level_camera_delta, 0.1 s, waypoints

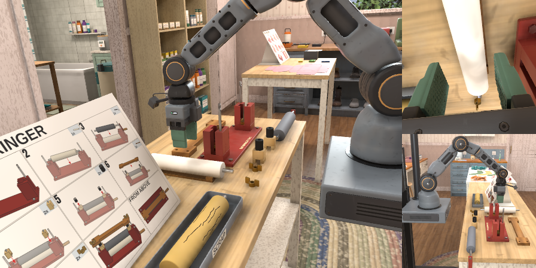R -61 313 840, 0 100 -1, 39 0 92, 54. Base. Camera 420, -2 34 94, 100 6 0

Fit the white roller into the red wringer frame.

R499506501501501501500 B500500500
